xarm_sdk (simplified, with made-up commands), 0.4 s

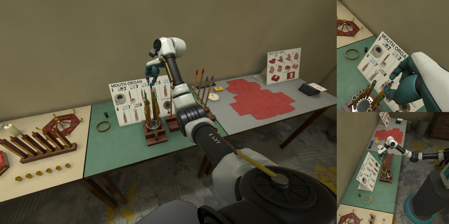R 647 -301 372, -3 27 -96, 98 19 2, 9, tips 15 30 125, 16 64 126, 7 44 71, -9 41 62, -21 40 57. Base. Head -32 44. Camera 63 -48 762, 61 -38 -70, -53 -85 0
arm.set_servo_cartesian([646.8, -301.3, 372.1, 178.7, -15.7, 101.3])
arm.set_gripper_position(82)
arm.move_thumb(15.1, 29.7, 124.7)
arm.move_index(15.5, 64.3, 125.7)
arm.move_middle(6.6, 43.7, 70.6)
arm.move_ring(-9.5, 40.6, 62.2)
arm.move_little(-21.4, 39.8, 56.6)
base.move(0.0, 0.0, 0.0)
head.move(-32.0, 44.1)

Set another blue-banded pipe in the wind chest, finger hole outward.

arm.set_servo_cartesian([639.6, -386.8, 377.7, 179.0, -23.9, 94.4])
arm.set_gripper_position(83)
arm.move_thumb(15.1, 29.7, 124.9)
arm.move_index(15.5, 64.4, 125.7)
arm.move_middle(6.6, 43.9, 73.9)
arm.move_ring(-10.0, 40.6, 64.6)
arm.move_little(-21.4, 39.4, 59.4)
base.move(0.1, -0.1, 0.0)
